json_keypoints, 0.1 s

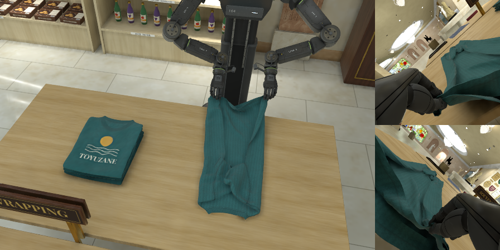R 456 -82 864, 30 0 -95, 95 1 30, 0, tips 12 34 105, 19 42 106, 5 43 106, -10 38 102, -23 40 92. L 472 156 911, 34 1 -94, -94 -3 -34, 0, tips 13 -34 105, 18 -43 106, 4 -40 105, -11 -38 102, -23 -40 92. Base. Camera 1850 -50 2055, -70 -10 -71, -15 99 1
{"right": {"points": [419.4, -81.7, 978.2, 446.0, -81.7, 860.8, 465.0, -81.6, 866.8], "thumb": [12.3, 33.9, 105.5], "index": [18.9, 42.1, 105.6], "middle": [4.5, 43.3, 106.4], "ring": [-10.3, 38.4, 101.8], "little": [-23.2, 39.9, 91.7]}, "left": {"points": [431.8, 154.8, 1023.7, 462.8, 155.6, 907.4, 481.6, 156.2, 914.1], "thumb": [12.9, -33.7, 105.3], "index": [18.5, -42.5, 105.7], "middle": [3.9, -39.6, 105.4], "ring": [-10.6, -38.2, 101.7], "little": [-23.2, -40.0, 91.7]}, "base": [0.0, 0.0, 0.000]}

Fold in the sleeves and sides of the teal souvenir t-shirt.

{"right": {"points": [398.8, -82.1, 973.1, 436.4, -81.8, 858.7, 454.8, -81.7, 866.5], "thumb": [18.1, 72.2, 83.1], "index": [14.5, 20.7, 94.4], "middle": [4.1, 30.8, 99.3], "ring": [-10.3, 38.6, 101.7], "little": [-22.7, 40.6, 91.6]}, "left": {"points": [421.4, 151.7, 1018.0, 461.2, 154.5, 904.4, 479.4, 155.5, 912.6], "thumb": [17.9, -71.0, 83.0], "index": [14.9, -20.3, 93.6], "middle": [4.2, -29.3, 99.6], "little": [-23.1, -40.0, 91.7]}, "base": [0.3, 0.0, 0.000]}
